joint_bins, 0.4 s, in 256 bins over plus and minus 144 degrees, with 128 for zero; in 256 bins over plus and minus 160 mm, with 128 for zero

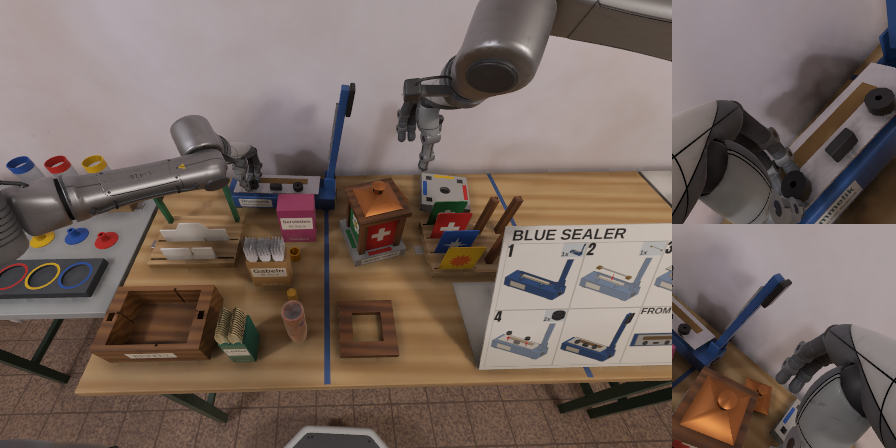R joints 85 61 -65 113 -111 76 -117, 583 -114 323, 0 0 -100, 98 19 0, 64, tips 12 11 134, 26 91 135, 7 91 136, -11 43 71. L joints 54 55 -68 94 45 -48 48, 739 258 85, 0 0 -100, -97 25 0, 14, tips 16 -32 134, 26 -68 136, 7 -58 134, -11 -47 60. Torso joints 761. Base. Head 2 50. Camera 133 4 655, 63 3 -77, 4 -100 0

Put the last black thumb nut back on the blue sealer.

128 128 128 128 128 128 128 158 128 128 128 128 128 128 128 128 128 128 128 128 129 129 127 127 133 131 121 1 128 128 128 128 128 128 128 127 128 128 128 128 128 128 128 128 128 128
